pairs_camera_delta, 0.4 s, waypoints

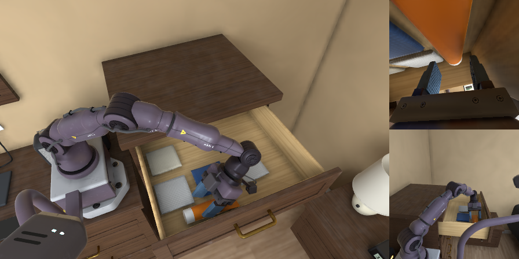R 26 196 611, -57 76 32, 41 60 -69, 54. Camera 1668, -4 -66 -75

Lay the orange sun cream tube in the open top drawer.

position x=-8 y=-66 z=-56 rotation rx=+4.2 ry=+5.2 rz=-4.8
